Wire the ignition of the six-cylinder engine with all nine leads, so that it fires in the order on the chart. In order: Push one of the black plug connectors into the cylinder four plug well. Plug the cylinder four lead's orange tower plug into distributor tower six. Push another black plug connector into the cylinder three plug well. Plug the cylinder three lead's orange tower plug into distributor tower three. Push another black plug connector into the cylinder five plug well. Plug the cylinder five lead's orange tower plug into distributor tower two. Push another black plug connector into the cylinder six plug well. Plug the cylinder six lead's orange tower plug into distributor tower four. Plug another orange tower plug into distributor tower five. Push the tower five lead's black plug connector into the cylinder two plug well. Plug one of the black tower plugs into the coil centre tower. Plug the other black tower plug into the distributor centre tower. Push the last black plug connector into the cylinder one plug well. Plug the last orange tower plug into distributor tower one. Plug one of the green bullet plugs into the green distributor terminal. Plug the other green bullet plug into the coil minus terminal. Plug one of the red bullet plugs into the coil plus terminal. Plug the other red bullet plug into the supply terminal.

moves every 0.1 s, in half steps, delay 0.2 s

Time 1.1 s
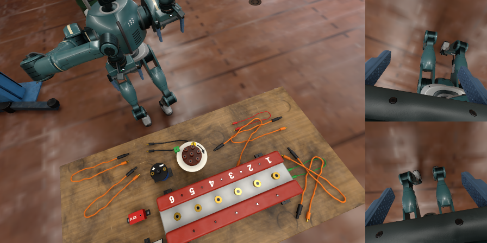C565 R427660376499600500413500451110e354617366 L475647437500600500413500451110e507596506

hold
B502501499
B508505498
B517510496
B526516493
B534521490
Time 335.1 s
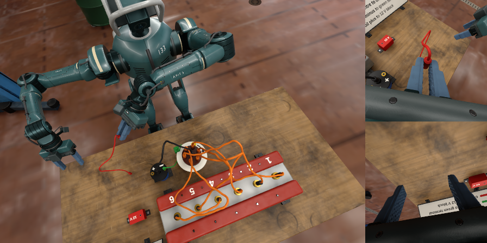C565 R365686287511591460597499525070e318646372 L433644304446564446429500570011e526611373

hold
L501498498
hold
hold
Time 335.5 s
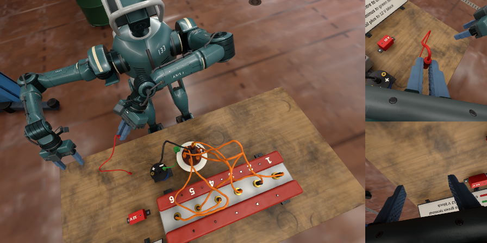C565 R365686287511591460597499525070e318646372 L433644304446564446429500571011e526611373

hold
hold
hold
hold
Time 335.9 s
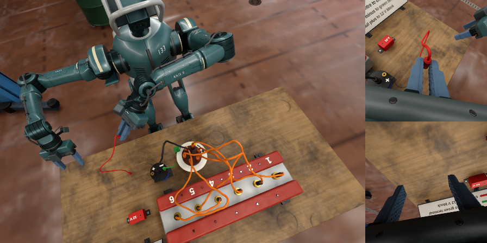C565 R365686287511591460597499525070e318646372 L433644303446564446429500570011e526611373

hold
hold
hold
hold
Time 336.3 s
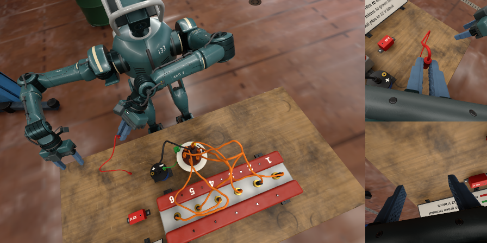C565 R365686287511591460597499525070e318646372 L433644303446564446429500570011e526611373

hold
hold
hold
hold
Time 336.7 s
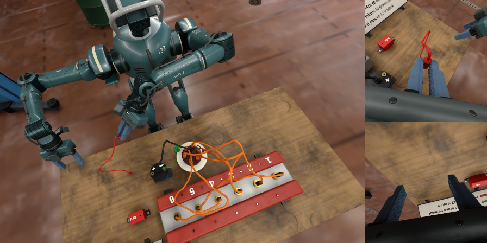C565 R365686287511591460597499525070e318646372 L433644303446564446429500571011e526611373

hold
hold
hold
hold
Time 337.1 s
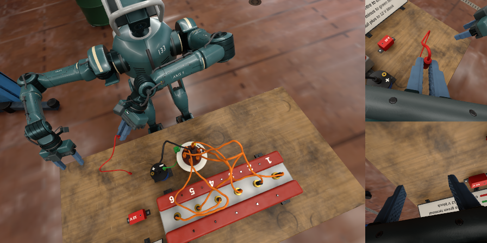C565 R365686287511591460597499525070e318646372 L433644303446564446429500571011e526611373

hold
hold
hold
hold
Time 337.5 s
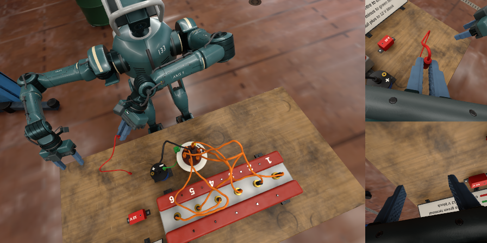C565 R365686287511591460597499525070e318646372 L433644303446564446429500570011e526611373

hold
hold
hold
hold
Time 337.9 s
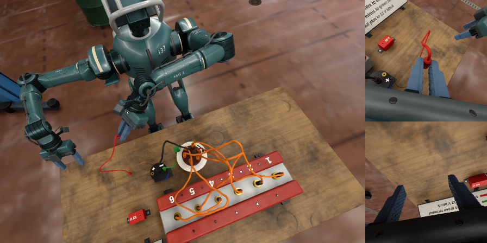C565 R365686287511591460597499525070e318646372 L433644303446564446429500570011e526611373

hold
hold
hold
hold
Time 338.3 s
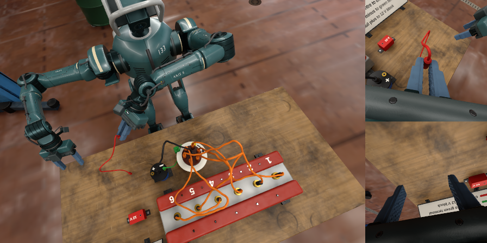C565 R365686287511591460597499525070e318646372 L433644303446564446429500570011e526611373

hold
hold
hold
hold
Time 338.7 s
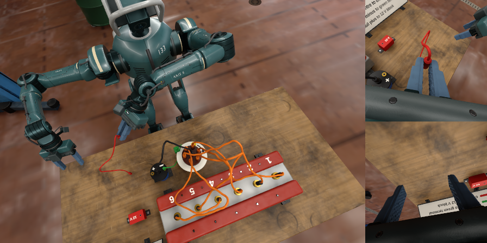C565 R365686287511591460597499525070e318646372 L433644303446564446429500570011e526611373

hold
hold
hold
hold
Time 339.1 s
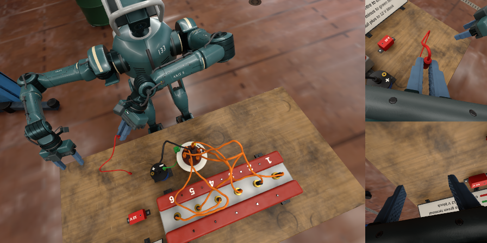C565 R365686287511591460597499525070e318646372 L433644303446564446429500570011e526611373

hold
hold
hold
hold
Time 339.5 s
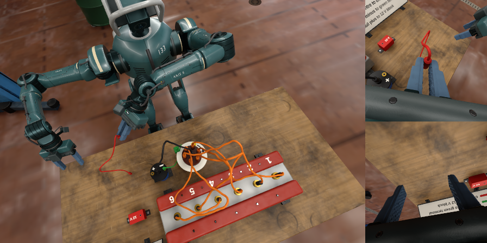C565 R365686287511591460597499525070e318646372 L433644303446564446429500570011e526611373

hold
hold
R502502499502502499462
R504506499504506499500
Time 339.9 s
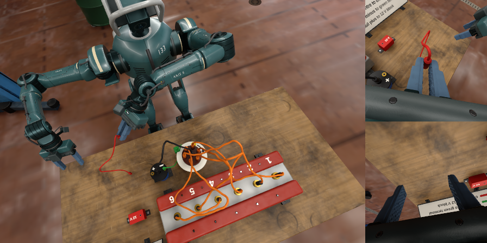C565 R365686287511591460597499525070e318646372 L433644303446564446429500570011e526611373

R508512500509512495500
R515518500514518492500
R516522499517522488500
R518524499519526488500
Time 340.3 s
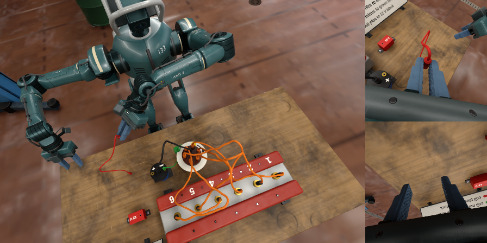C565 R366688287511592463598496519045e319647370 L433644303446564445429500570011e526611373

R518526499519528488500
R520524498519526488500
R520524498519526488500
R520524498519526488500
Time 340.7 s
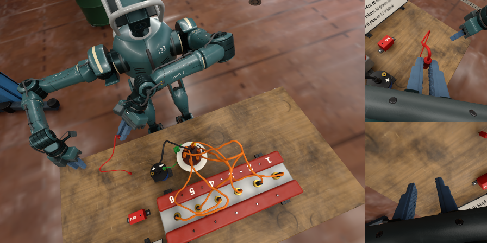C565 R370693287513596474599486499032e321648364 L433644303446564445429500570011e526611373

R522524497521526485500
R522524497521526485500
R520524498519528488500
R520522498519528488500
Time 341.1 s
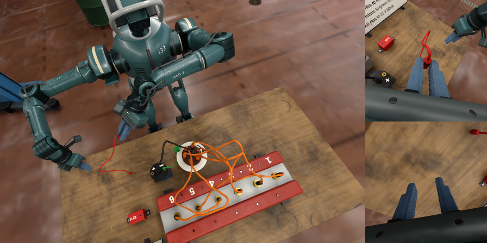C565 R375698287518597485595479477032e324649358 L433644303446564445429500570011e526611373

R520522498519526488500
R520522496519526488500
R522522496519526488500e511500480
R522522497519526488500
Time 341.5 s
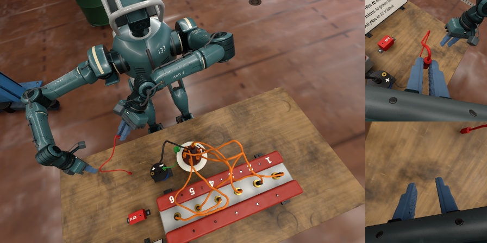C565 R379703286525597495586476455032e327651354 L433644303446564446429500570011e526611373

R522520497519526488500
R520522498519526488500
R522522496519526486500
R522522496519526486500
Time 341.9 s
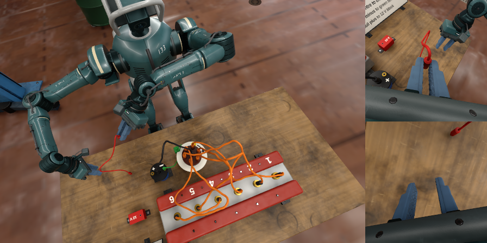C565 R384708285533594503573477435032e329651350 L433644303446564446429500570011e526611373

R522520496519526488500
R522522496519526488500
R522522496519528488500
R522522496519528488500
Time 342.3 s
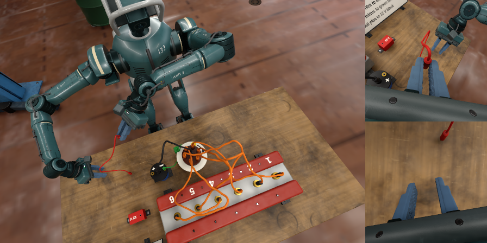C565 R388712285543590509557481420032e332654347 L433644303446564446429500570011e526611373

R522520496519526488500
R521520494519526488500
R521520494519526488500
R524520495519526488500
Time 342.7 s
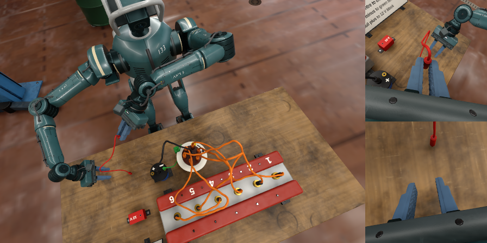C565 R393717284553584512538490408032e334656344 L433644303446564446429500570011e526611373

R529518498515522489500
R535518500512516492500
R541516504507508496500
R544514508501504498500e509500489
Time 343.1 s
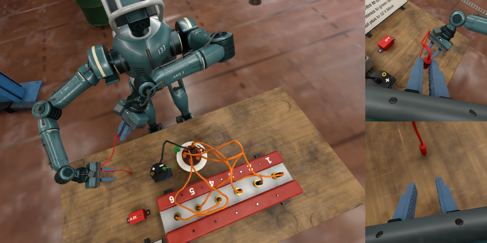C565 R399721283561578512520500402032e336659343 L433644303446564446429500570011e526611373

R533508507e506498492
R522504504
hold
R504502501
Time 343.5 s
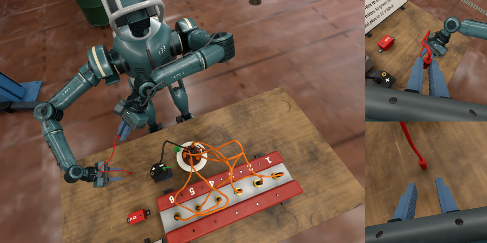C565 R407724284563577512517501401032e338660341 L433644303446564446429500571011e526611373

hold
R500500500
hold
hold
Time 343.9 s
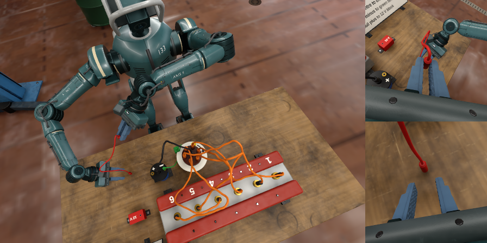C565 R408724284563577512517501401032e338660340 L433644303446564446429500571011e526611373

hold
hold
hold
hold
